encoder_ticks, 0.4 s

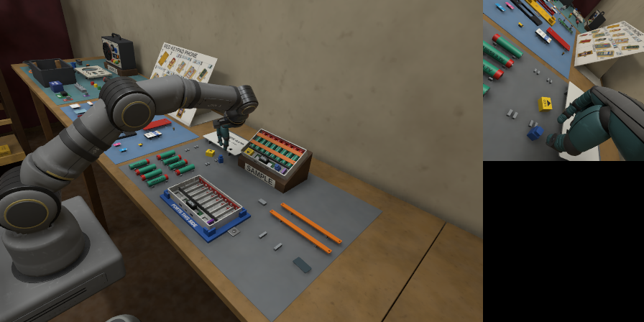R joints 15 45 14 61 28 69 -87, 589 46 65, 0 0 -100, 29 96 0, 11, tips 12 23 105, 13 56 105, 6 36 62. Torso joints 470. Base. Camera 51 -585 508, 60 61 -52, 73 -68 6
2215,2558,2212,2745,2365,2833,1062,11,12,23,105,13,56,105,6,36,62,470,0,0,2048

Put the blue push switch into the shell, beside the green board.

2224,2545,2217,2817,2375,2777,1039,11,13,23,105,12,56,105,6,36,62,470,0,0,2048
